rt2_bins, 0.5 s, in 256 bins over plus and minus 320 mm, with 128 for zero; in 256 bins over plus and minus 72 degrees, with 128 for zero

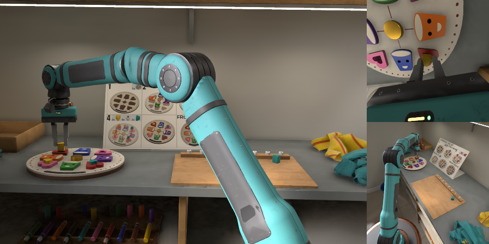R 311 868 61, 0 0 -100, -53 85 0, 23. Camera -779 -64 404, 90 39 -19, 40 -92 2

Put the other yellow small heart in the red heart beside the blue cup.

0 128 128 125 128 128 128 204
